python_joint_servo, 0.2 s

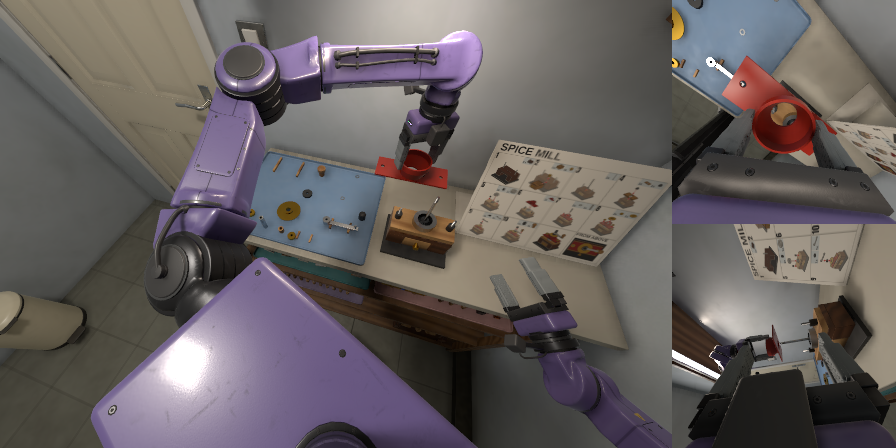R joints 102 71 39 124 96 -41 -93, 490 -147 179, 67 74 0, 0 0 -100, 94. L joints 115 34 72 82 -34 -109 -46, 562 169 274, 0 1 -100, 80 -60 -1, 79. Torso joints 810. Base. Head 40 58. Camera 104 45 661, 41 34 -85, 64 -77 0
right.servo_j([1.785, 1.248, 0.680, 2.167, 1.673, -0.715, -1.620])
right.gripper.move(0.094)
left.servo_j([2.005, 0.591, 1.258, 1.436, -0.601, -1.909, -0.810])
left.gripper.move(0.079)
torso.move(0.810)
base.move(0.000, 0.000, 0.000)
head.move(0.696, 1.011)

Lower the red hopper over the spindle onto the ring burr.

right.servo_j([1.786, 1.249, 0.679, 2.168, 1.672, -0.715, -1.620])
left.servo_j([2.092, 0.436, 1.261, 1.351, -0.458, -1.971, -0.716])
left.gripper.move(0.069)
base.move(0.000, 0.000, 0.001)
